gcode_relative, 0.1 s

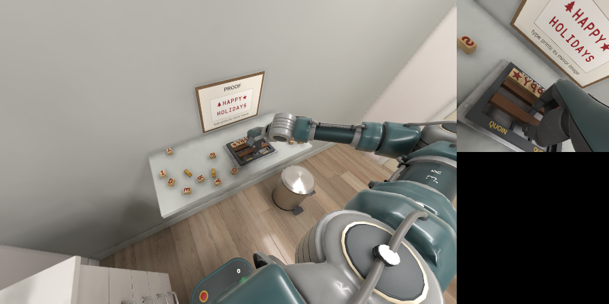R 450 -353 877, -1 -3 -100, 100 -4 -1, 4, tips 15 33 124, 16 60 125, 7 45 63, -10 43 56, -22 42 51. Camera 119 -43 1380, 56 -31 -77, -49 -87 0

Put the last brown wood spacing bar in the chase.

G91 G1 X-0.3 Y0.2 Z-1.6 A0.4 B-0.1 C0.0 S0.0
